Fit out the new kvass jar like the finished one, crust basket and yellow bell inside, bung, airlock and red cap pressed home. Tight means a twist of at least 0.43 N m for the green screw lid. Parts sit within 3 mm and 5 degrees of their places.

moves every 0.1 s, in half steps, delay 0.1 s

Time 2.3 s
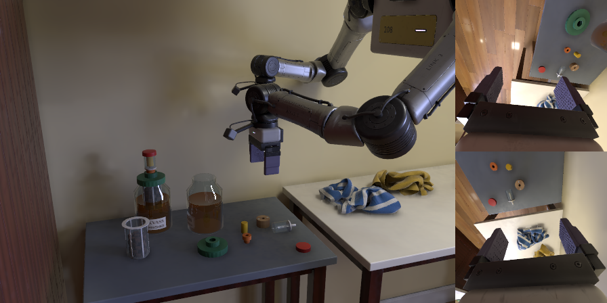C518 R531586611500600500471500596094e597550658 L523596515500600500471500596094e578555455

hold
R511496512500504500500 L496500482500496500500
R529490531500510500500 L489500455500490500500
R548482547500514500500 L485500427500486500500
R556476556500516500500 L480500412500482500500
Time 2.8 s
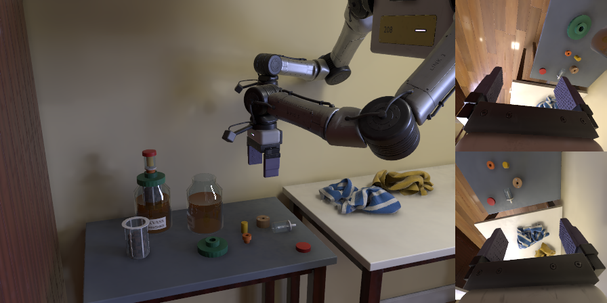C518 R537584617500600500477500597094e605546661 L521596506500600500465500594094e580554450

R559472562500518500500 L479500404500480500500
R559468562500520500500e579452527 L478500402500478500500
R554466556500518500500e572452522 L480500412500482500500
R546464548502516500500 L485500434500486500500
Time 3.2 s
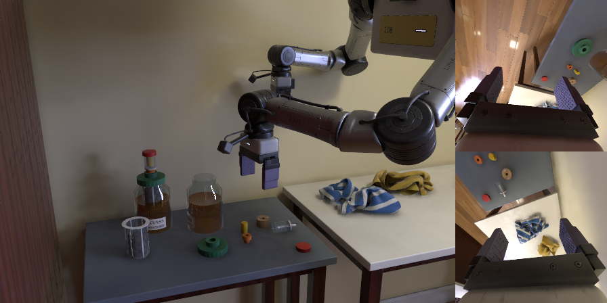C518 R549577630500600499491501600094e622538667 L517596486500600500452500588094e584553440

R531474531502510500500 L490500459498492500500
R515490513 L496500482
R503498504500502498500
L500500500500500500500
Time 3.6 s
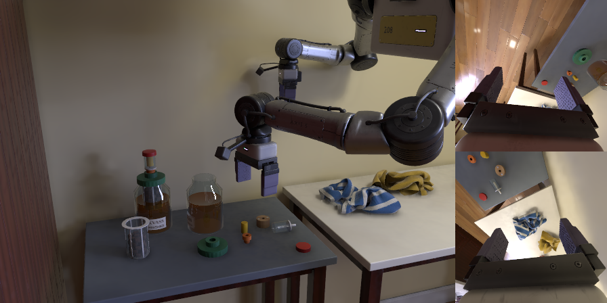C518 R553573634500600500496500600094e628536666 L515596481500600500449500586094e584552437

R498500500500500500500
B500500497
B500500490
B500500479
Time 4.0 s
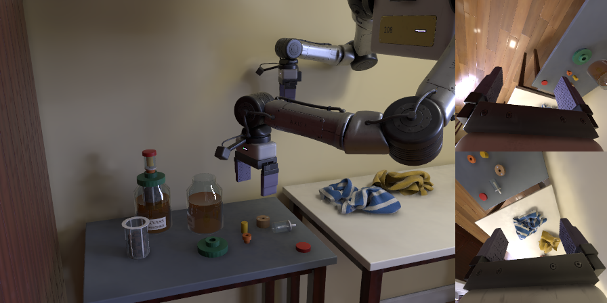C518 R554573635500600500497500600094e629536666 L515596482500600500450500586094e583552438

B500500468
B500500459
B500500450
B500500442
